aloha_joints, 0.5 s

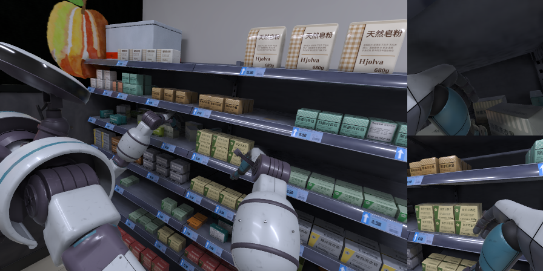R joints 22 65 33 122 94 -54 26, 615 -403 1179, 32 64 -70, 91 -1 41, 74, tips 22 11 153, 30 105 155, 6 106 154. L joints 73 13 -18 112 -13 -75 46, 887 160 1209, 77 -5 -64, -61 -38 -70, 51, tips 22 -23 153, 30 -93 155, 6 -94 154. Torso joints 422. Base. Camera -99 -693 1501, 80 54 -26, 58 -81 10
[1.271, 0.224, -0.321, 1.963, -0.226, -1.307, 0.802, 0.43, 0.022, -0.023, 0.153, 0.030, -0.093, 0.155, 0.006, -0.094, 0.154, 0.389, 1.127, 0.574, 2.128, 1.644, -0.939, 0.446, 0.62, 0.022, 0.011, 0.153, 0.030, 0.105, 0.155, 0.006, 0.106, 0.154, 0.422, 0.000, 0.000, 0.000]

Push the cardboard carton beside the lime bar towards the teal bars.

[1.287, 0.255, -0.283, 1.967, -0.163, -1.373, 0.764, 0.42, 0.022, -0.023, 0.153, 0.030, -0.094, 0.155, 0.006, -0.093, 0.154, 0.394, 1.128, 0.570, 2.123, 1.657, -0.941, 0.434, 0.63, 0.022, 0.011, 0.153, 0.030, 0.105, 0.154, 0.006, 0.106, 0.154, 0.421, 0.000, 0.000, 0.000]
